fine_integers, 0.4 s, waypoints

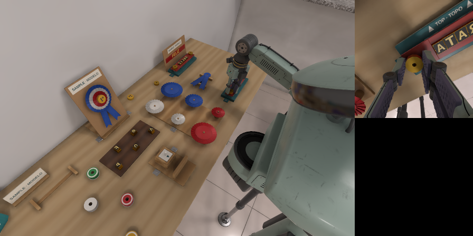R 421 -430 917, 0 0 -100, -57 -82 0, 27. Base. Camera 293 351 1586, 30 -55 -78, -85 -52 4
42106,-42996,91745,-29975,9377,-7,2665,0,0,0

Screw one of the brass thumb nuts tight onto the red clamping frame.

42008,-43100,91689,-28525,13131,-11,1760,-29,30,-1
